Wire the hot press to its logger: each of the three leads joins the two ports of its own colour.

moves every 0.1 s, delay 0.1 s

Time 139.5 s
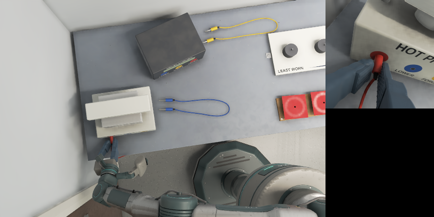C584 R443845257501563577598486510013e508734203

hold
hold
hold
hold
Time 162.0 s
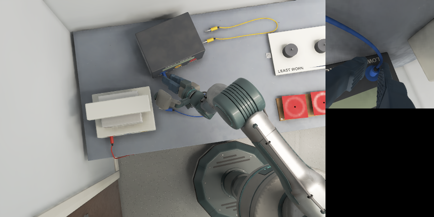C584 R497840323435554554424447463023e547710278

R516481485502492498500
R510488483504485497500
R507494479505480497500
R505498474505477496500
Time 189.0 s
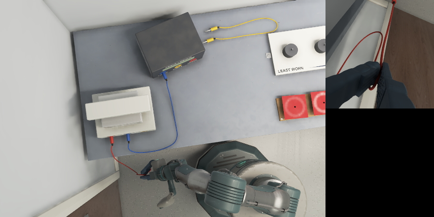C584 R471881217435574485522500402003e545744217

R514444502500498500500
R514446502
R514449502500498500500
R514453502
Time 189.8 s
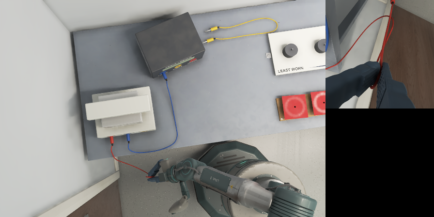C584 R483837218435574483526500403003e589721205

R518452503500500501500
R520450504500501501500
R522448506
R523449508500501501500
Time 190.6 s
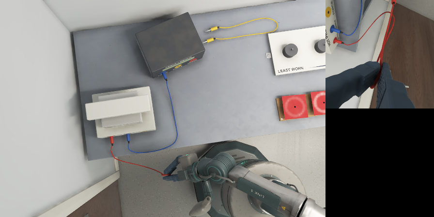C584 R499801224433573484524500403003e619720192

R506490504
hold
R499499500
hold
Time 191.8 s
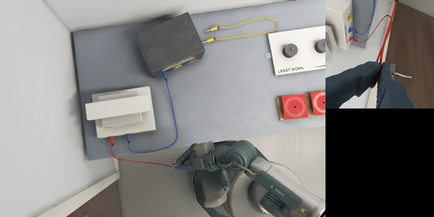C584 R509785236431571485521500402003e624721185

R518480540500504501500
R514484541500504500500
R510488542500504500500
R505492543501504500500
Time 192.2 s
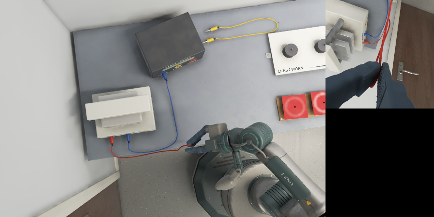C584 R517776253429570489515499401003e617720186

R502495543501504500500
R500498542500504500500
R498500541500504500500
R496501539501504500500
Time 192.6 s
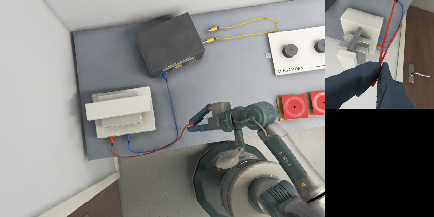C584 R518775271429570492510499401003e610719196

R496502537501504500500
R496503536501504501500
R497505534500504501500
R498506532500504500500
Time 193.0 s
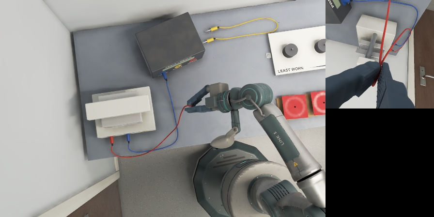C584 R516776285428570496506500400003e606719205

R501507530501504500500
R506508526501503500500
R511510522
R517511517500502500500
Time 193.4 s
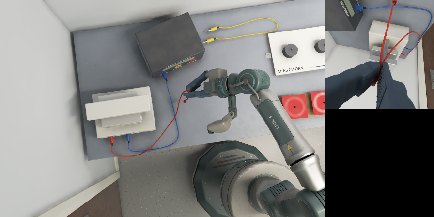C584 R516779298428570499501500400003e602720213

R521513512
R524514506
R526514503500500499500
R527515501
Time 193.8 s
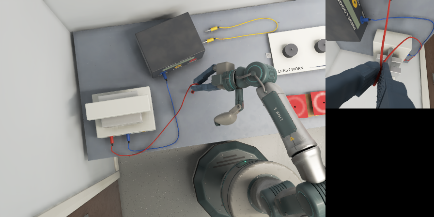C584 R525786304428570500500500400003e603721216

R528515499500500498500
R528516498
R528516497500499498500
R527518497
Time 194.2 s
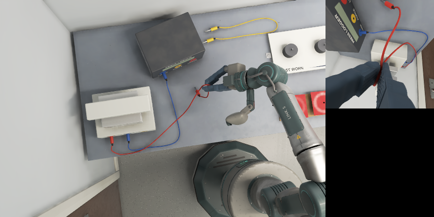C584 R535791304429571500500500400003e604721216

R527519498500499498500
R527521497500499498500
R527521496500498498500
R526523496500498498500
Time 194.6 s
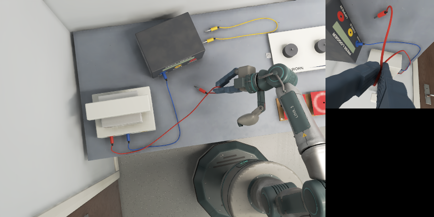C584 R546799303430572499501500400003e606721216

R525524496
R524526496500499498500
R523527495500498498500
R522528495
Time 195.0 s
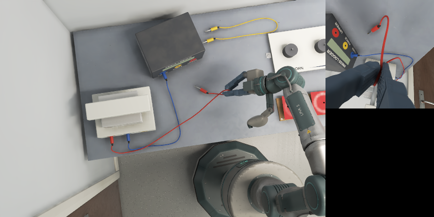C584 R556810302432573498503500400003e607721219

R520528496500498499500
R518529496
R516529496500498499500
R514529496
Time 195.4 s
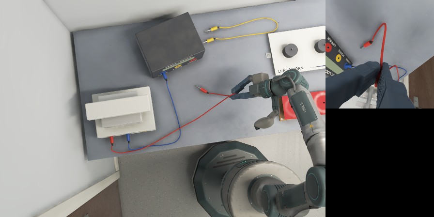C584 R565823301432574496506500400003e609723226

R513528496500498499500
R510527497
R509526497500498499500
R507524497
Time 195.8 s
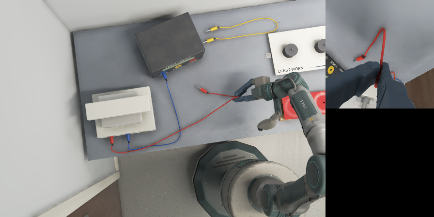C584 R570835300433574494509500400003e611725233

R506520498
R503511498500499500500
hold
R500499499
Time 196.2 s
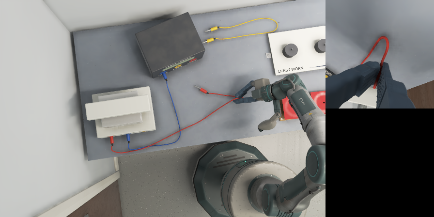C584 R572842299433574493510500401003e611727237

hold
hold
hold
hold
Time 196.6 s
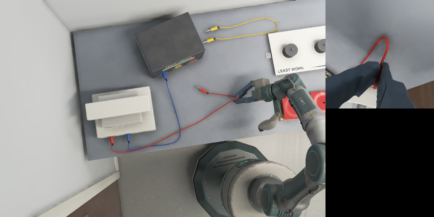C584 R572842299433574493511500401003e611727238

R499500499
hold
hold
hold
R500498499501500500538
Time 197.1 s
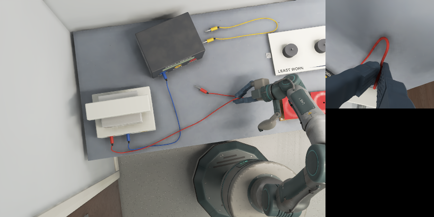C584 R572843299433574493511500401003e611727238

hold
hold
hold
R501498499
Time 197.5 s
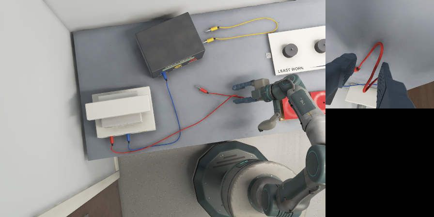C584 R572842299433574493510500401041e611727237

R506491499
R511484500
R513477500
R509473500
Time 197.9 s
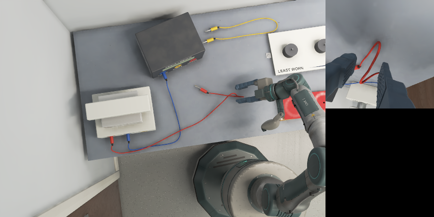C584 R575838300433574493510500401041e612726235

R506469500
R503469500
R501480500
R500492499
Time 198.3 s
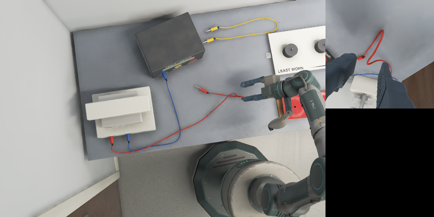C584 R577826300434574493510500401041e612723227

hold
R500499499500500500500
R497500499499502500495
R486502501498507502500
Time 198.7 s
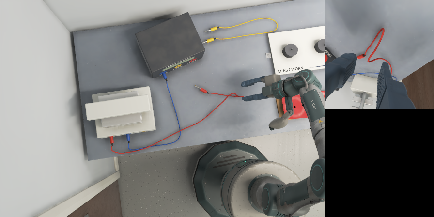C584 R577826300433574493510500401041e612723227

R475504504496512504489
R467505505495516505500
R464506506494518506493
R462506506494520506500
